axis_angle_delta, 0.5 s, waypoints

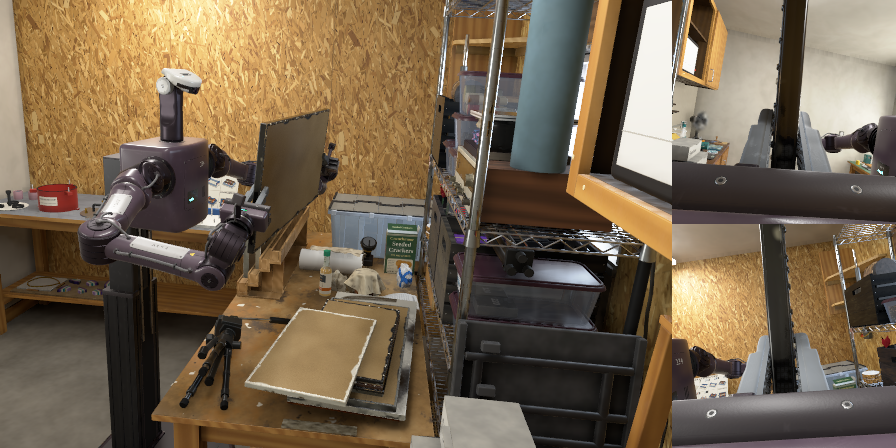R 466 -332 569, 4 91 42, 100 0 -9, 19. L 468 334 570, 3 -90 43, -100 1 9, 19. Base. Camera 893 -1584 861, -17 95 -27, 98 19 6

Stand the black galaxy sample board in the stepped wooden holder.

right position: -0.2 0.0 0.4; rotation: 0.78 0.16 -0.61 0.4; gripper: 0.0
left position: -0.2 0.0 0.4; rotation: 0.84 -0.52 -0.14 0.3; gripper: 0.0
base: -2.0 14.1 1.1
